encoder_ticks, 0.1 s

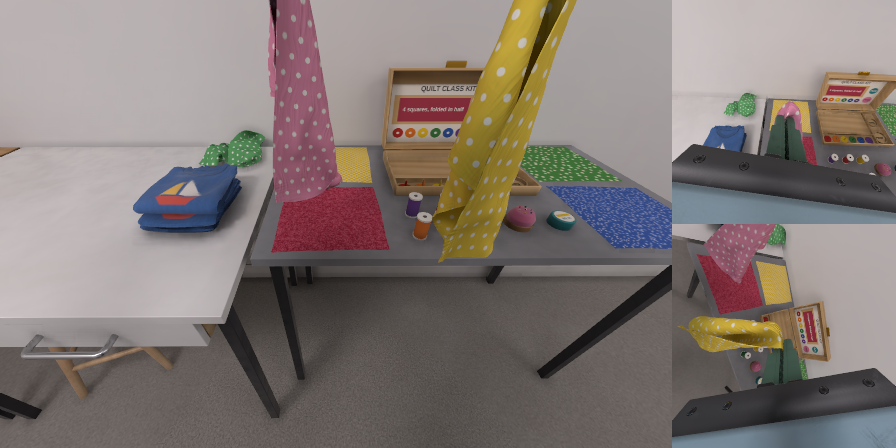R joints 163 38 -66 88 88 -99 -42, 541 -204 1269, 73 17 -66, 67 1 74, 2. L joints 157 13 -71 69 59 -89 42, 662 72 1263, 88 0 -47, -9 -98 -16, 2. Torso joints 267. Base. Head 0 40. Camera 241 0 1177, 77 0 -64, 0 -100 0
3906,2478,1293,3044,3045,917,1568,2,3839,2195,1235,2839,2721,1031,2520,2,267,0,0,2048,2048,2502

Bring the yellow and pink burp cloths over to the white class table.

3905,2478,1293,3044,3045,917,1568,0,3839,2194,1235,2839,2721,1031,2520,0,267,0,35,2047,2048,2500
